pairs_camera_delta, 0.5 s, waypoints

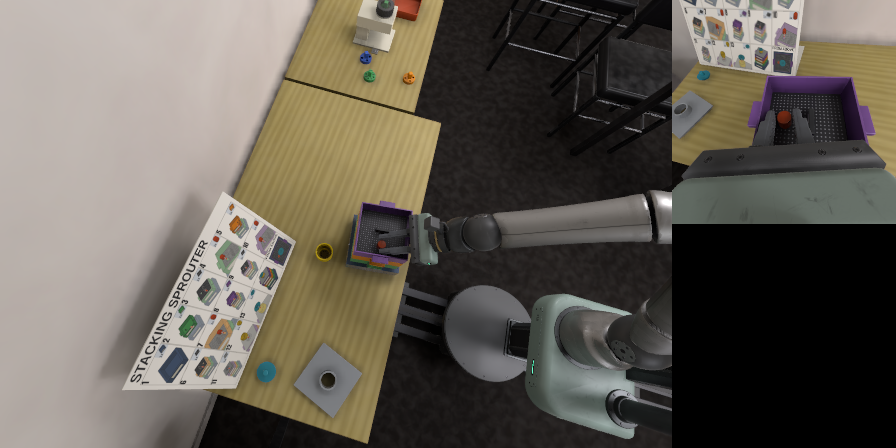R 120 50 757, -83 15 54, 2 -96 29, 25. Base. Camera 906, 4 -29 -96

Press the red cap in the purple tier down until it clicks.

position x=-1 y=-6 z=-15 rotation rx=-0.1 ry=+0.0 rz=+0.0 | base forward=+0 left=+0 turn_left=+0.0
